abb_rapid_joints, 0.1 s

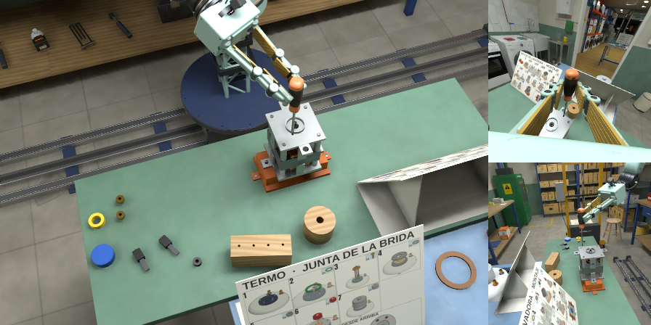R joints 24 34 129 120 58 14, 830 -81 383, 80 45 -39, 50 -87 1, 33. Torso joints 235. Base. Camera 1534 -377 1286, -52 14 -85, 30 95 -3
MoveAbsJ [23.9,34.4,129.4,119.7,58.2,14.4], vmax, fine, tool0;
g_MoveTo 33.0;
Set_torso [234.7];
Set_base [0.0,0.0,0.0];

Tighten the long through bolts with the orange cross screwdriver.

MoveAbsJ [25.7,36.3,123.8,105.5,60.6,20.4], vmax, fine, tool0;
g_MoveTo 0.6;
Set_base [0.0,0.1,0.0];
